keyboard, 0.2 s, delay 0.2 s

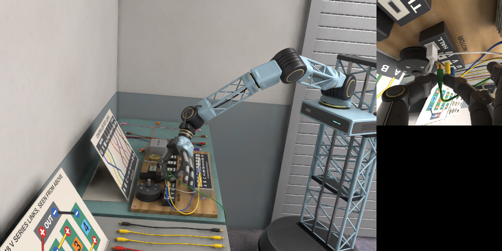R -25 688 1354, -31 74 -60, 87 -4 -49, 6, tips 0 -14 175, 30 94 176, 0 15 178, -30 94 176. Base. Camera 1612, 3 32 95, 100 -8 0

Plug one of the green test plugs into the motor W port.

> d1 f8 x6
